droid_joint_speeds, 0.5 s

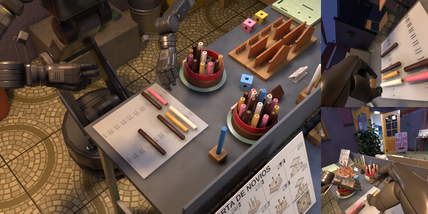R joints 24 64 -4 107 121 -63 5, 411 -248 1157, -15 78 -61, 88 39 28, 24, tips 15 27 124, 23 66 126, 7 66 125, -10 40 66, -21 39 60. L joints 49 37 -70 112 25 -47 4, 480 35 923, 52 2 -85, -37 91 -20, 11, tips 15 -28 125, 15 -65 126, 6 -44 74, -10 -40 66, -21 -39 60. Torso joints 354. Base. Camera 1104 -602 1932, -45 42 -79, 68 73 0

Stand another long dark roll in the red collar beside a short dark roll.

[0.00, 0.00, 0.00, 0.00, 0.00, 0.00, 0.00, 0.75, 0.000, 0.000, 0.000, 0.000, 0.000, 0.000, 0.000, 0.000, 0.000, 0.000, 0.000, 0.000, 0.000, 0.000, 0.000, 0.02, -0.43, -0.33, -0.49, -0.46, 0.19, -0.43, 0.88, 0.000, 0.000, 0.000, 0.000, 0.000, 0.000, 0.000, 0.000, 0.000, 0.000, 0.000, 0.000, 0.000, 0.000, 0.000, 0.000, 0.000, 0.000, 0.000]
